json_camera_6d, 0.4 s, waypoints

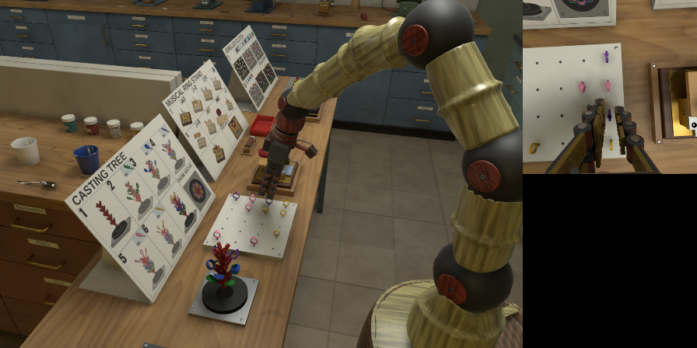R 19 43 1175, -23 78 58, 24 -53 81, 15. Base. Camera 1594, 0 -84 -55
{"arm": {"position": [0.019, 0.043, 1.175], "rotation": [-0.942, -0.330, 0.066, 0.243, -0.530, 0.813], "gripper": 0.015}, "base": [0.000, 0.000, 0.000]}

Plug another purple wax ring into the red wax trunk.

{"arm": {"position": [0.019, 0.058, 1.184], "rotation": [-0.941, -0.334, 0.061, 0.243, -0.536, 0.808], "gripper": 0.014}, "base": [0.000, 0.000, 0.000]}
